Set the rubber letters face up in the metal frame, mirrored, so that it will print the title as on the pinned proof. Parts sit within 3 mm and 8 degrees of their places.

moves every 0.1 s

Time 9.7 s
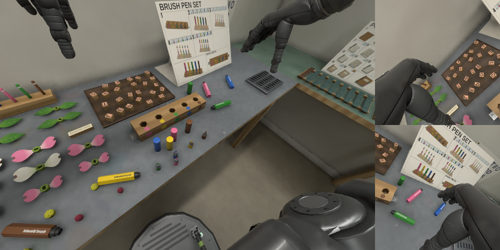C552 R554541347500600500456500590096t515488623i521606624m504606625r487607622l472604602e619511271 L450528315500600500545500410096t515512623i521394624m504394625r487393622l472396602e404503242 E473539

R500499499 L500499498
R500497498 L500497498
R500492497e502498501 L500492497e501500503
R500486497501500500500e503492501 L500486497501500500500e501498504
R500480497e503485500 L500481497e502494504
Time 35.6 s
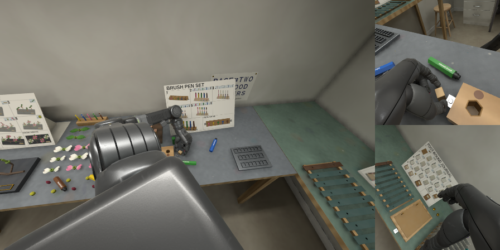C548 R650548208500600500583500555096t515488623i521606624m504606625r487607622l472604602e581511134 L489663345477591465416500554016t515474624i515431626m506457574r490460566l479460560e426599330 E557548

hold
Lt500495500i500506500
Lt500494500i500507500
Lt500494500i500506500
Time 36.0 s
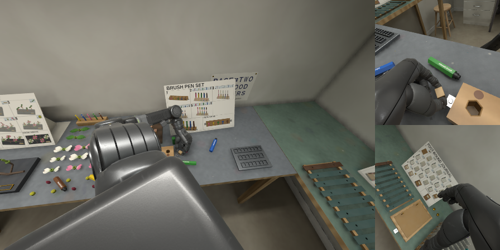C548 R650548208500600500583500555096t515488623i521606624m504606625r487607622l472604602e581511134 L489663345477591465416500554008t515470625i515437627m506457574r490460566l479460560e426599330 E557548

Lt500497499i500505499
Lt501490497i502511496m500500498r500500498l500500498
Lt501484494i503517493m500500497r500500497
L501494500t502481493i503518493m500500497r500500497l501500497
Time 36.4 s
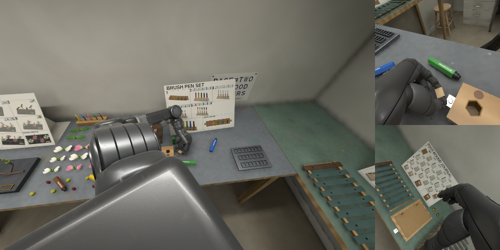C548 R650548208500600500583500555096t515488623i521606624m504606625r487607622l472604602e581511134 L489663345477591465416500554006t515469625i516440626m506456572r490460564l479460558e426599330 E557548

L501482500m500500497r500500497
L503468499505500497500t502482494m500500497r500500497l501500498
L506456496514501491500m500500497r500500497l500500498
L517455490523502484500
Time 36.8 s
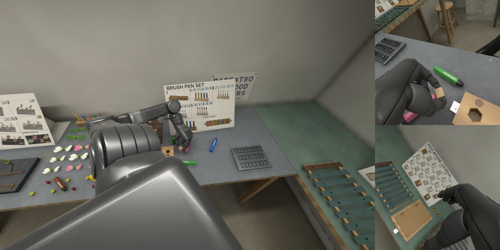C548 R650548208500600500583500555096t515488623i521606624m504606625r487607622l472604602e581511134 L490653345481594472416500555006t515469624i515440626m506456569r490460561l479460555e421594329 E557548

L530463484528502481500m500500497r500500497l500500498
L542476480530501479500
L549487479531501478500m500500497r500499498l500499498
L551499479531502478500
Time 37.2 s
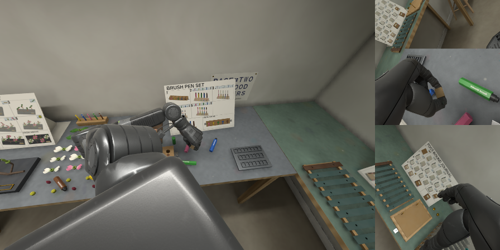C548 R650548208500600500583500555096t515488623i521606624m504606625r487607622l472604602e581511135 L508642339511598516418500557006t515469624i515440626m506456565r491459558l479460553e415597318 E557548

L551509479531502478500m500499497r499499499l500499498
L545520482530502478500
L537532484529502477500r500499499l500499499e506532440
L524537489525502481500
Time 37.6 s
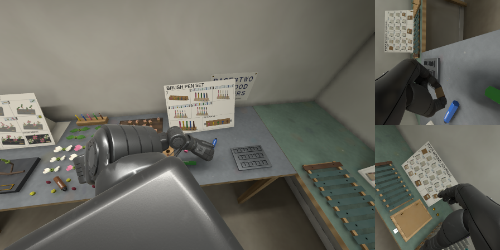C548 R650548208500600500583500555096t515488623i521606624m504606625r487607622l472604602e581511134 L525649334538577551419501559007t515469624i515440626m506455563r490458557l478459551e417609301 E557548

L512534493519502486500
L504524497513501491500r499499499
hold
L500505501
